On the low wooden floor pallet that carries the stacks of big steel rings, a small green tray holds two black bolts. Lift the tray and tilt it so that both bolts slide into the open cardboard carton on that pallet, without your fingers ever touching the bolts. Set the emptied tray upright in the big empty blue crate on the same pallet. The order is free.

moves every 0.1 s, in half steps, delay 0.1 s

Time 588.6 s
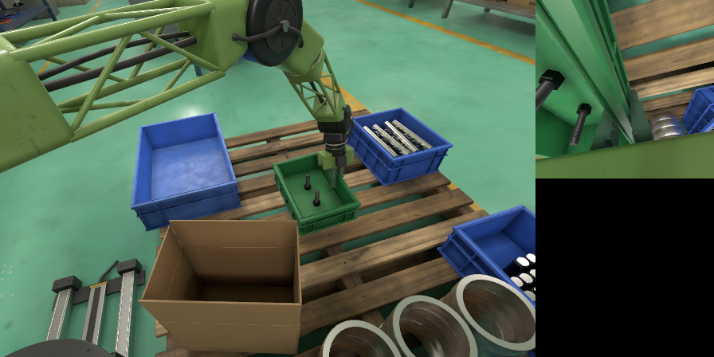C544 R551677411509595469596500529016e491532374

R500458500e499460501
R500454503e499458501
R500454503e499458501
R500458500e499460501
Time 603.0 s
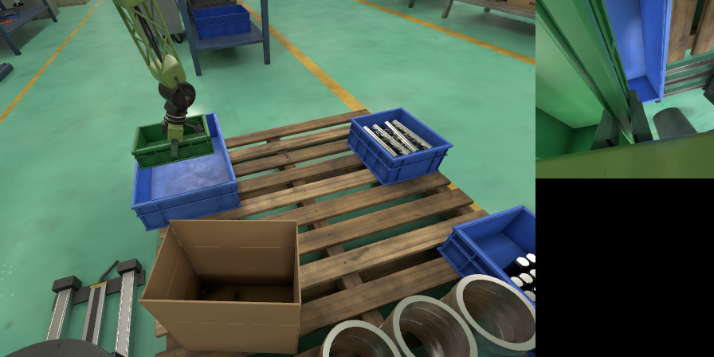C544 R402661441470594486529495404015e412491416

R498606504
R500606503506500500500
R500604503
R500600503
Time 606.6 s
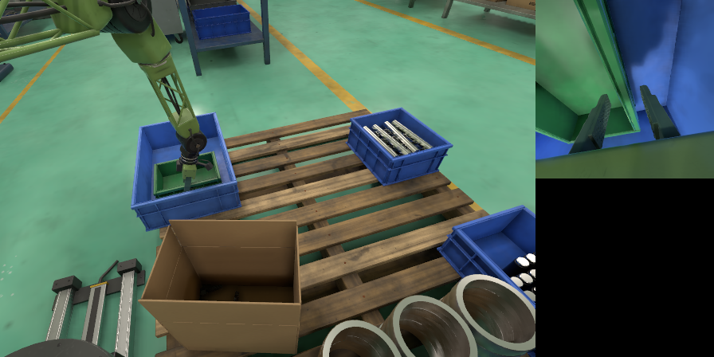C544 R402699442469595491529500404049e413530418

R500390500497500500540
R500392500497500500540
R499400499500500500540
R499418499500500500540
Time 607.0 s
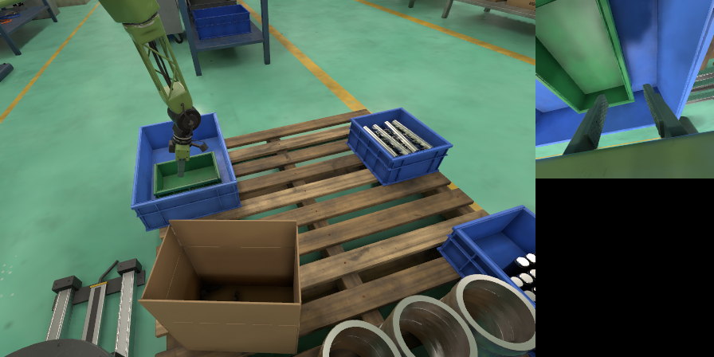C544 R402676442469595491528500404065e413507418

R500438500499500501533
R500468500
R500488500
hold
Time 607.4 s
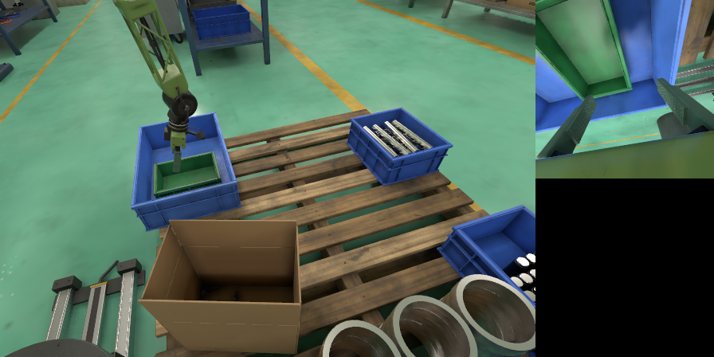C544 R402664442469595491528500404104e413494416

hold
hold
hold
hold
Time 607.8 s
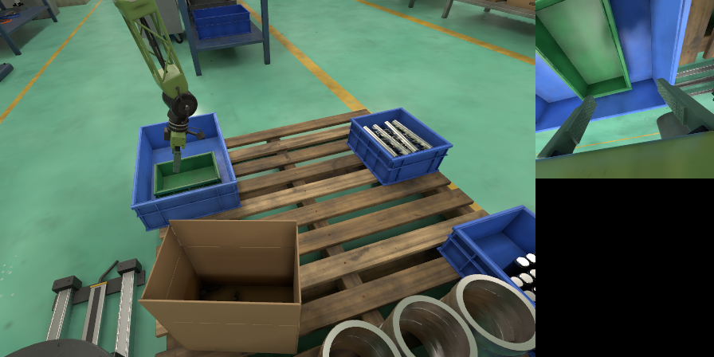C544 R402665442469594491528500404104e413494416

hold
hold
hold
hold
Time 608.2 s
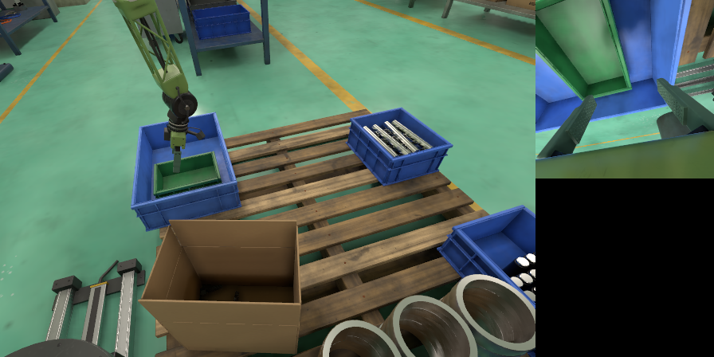C544 R402665442469594491528500404104e413494416

done
